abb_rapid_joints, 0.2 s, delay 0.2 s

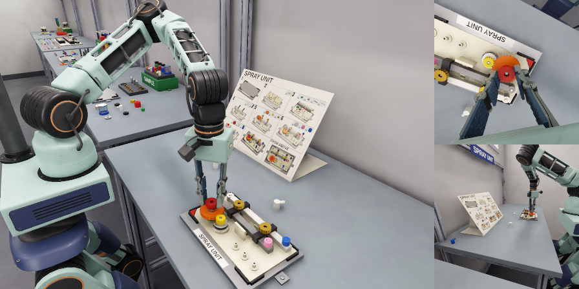R joints -22 61 -88 128 68 71 39, 298 -248 88, 1 0 -100, -63 78 0, 31. Torso joints 379. Base. Camera 15 -713 525, 48 74 -47, 84 -55 -1
MoveAbsJ [-22.1,60.7,-88.1,128.3,67.6,71.0,39.4], vmax, fine, tool0;
g_MoveTo 30.6;
Set_torso [379.4];
Set_base [0.0,0.0,0.0];

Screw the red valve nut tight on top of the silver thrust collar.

MoveAbsJ [-22.4,68.7,-92.2,128.2,71.8,78.4,92.2], vmax, fine, tool0;
g_MoveTo 0.1;
